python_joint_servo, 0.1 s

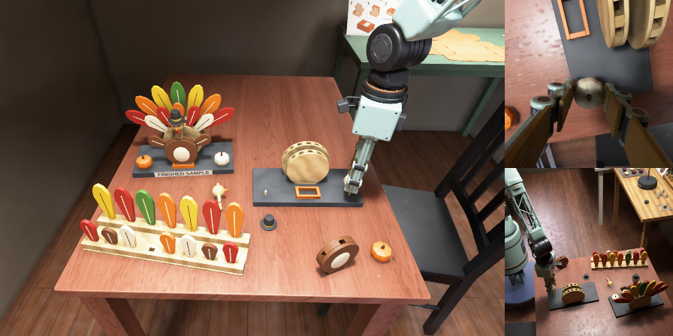R joints 62 33 118 2 30 -45, 340 -582 83, 1 1 -100, -33 -94 -1, 44. Torso joints 6. Base. Camera 608 4 616, 0 -76 -65, -100 -1 2
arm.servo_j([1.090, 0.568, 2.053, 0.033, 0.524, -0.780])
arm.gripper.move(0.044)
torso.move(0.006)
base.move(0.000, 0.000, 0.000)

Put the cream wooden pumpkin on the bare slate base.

arm.servo_j([1.085, 0.576, 2.060, 0.005, 0.507, -0.754])
arm.gripper.move(0.033)
